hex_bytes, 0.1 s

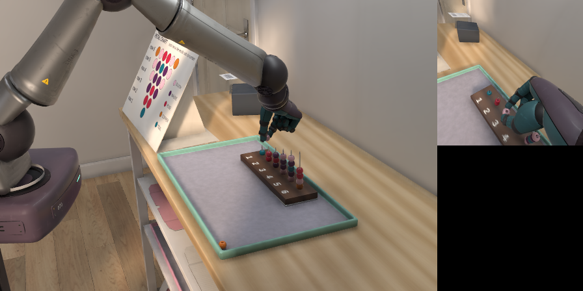R 90 476 1186, -28 93 26, 66 -1 75, 3, tips 15 33 125, 16 58 126, 7 44 68, -10 41 60, -21 41 54. Camera 598, -2 39 92, 100 5 0

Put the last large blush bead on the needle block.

72179F7658247FE7A8FFF800800800800800800800800800800800800800800800
